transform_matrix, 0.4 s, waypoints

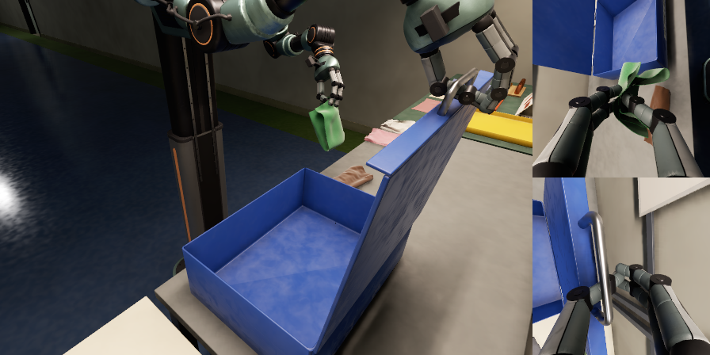R 806 -179 1336, 58 25 -78, 80 0 60, 0, tips 0 -4 144, 12 1 145, -12 0 145. L 377 172 1145, 57 -47 -68, -76 0 -64, 0, tips 0 8 147, 12 -6 148, -12 -7 148. Base. Camera 866 -637 1458, -58 62 -54, 73 69 0
right matrix: -0.149 0.803 0.577 0.806 0.967 -0.004 0.254 -0.179 0.206 0.596 -0.776 1.336; gripper: 0.000; thumb: 0.000 -0.004 0.144; index: 0.012 0.001 0.145; middle: -0.012 0.000 0.145
left matrix: -0.302 -0.765 0.569 0.377 -0.883 0.000 -0.469 0.172 0.359 -0.644 -0.676 1.145; gripper: 0.000; thumb: 0.000 0.008 0.147; index: 0.012 -0.006 0.148; middle: -0.012 -0.007 0.148
base: 0.000 0.000 0.000

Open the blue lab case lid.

right matrix: -0.150 0.802 0.578 0.806 0.967 -0.004 0.256 -0.179 0.207 0.598 -0.775 1.339; thumb: 0.000 -0.005 0.143; index: 0.012 0.002 0.145; middle: -0.012 0.002 0.145
left matrix: -0.302 -0.765 0.569 0.377 -0.883 0.000 -0.469 0.173 0.359 -0.644 -0.675 1.145; thumb: 0.000 -0.011 0.138; index: 0.012 0.009 0.141; middle: -0.012 0.008 0.141
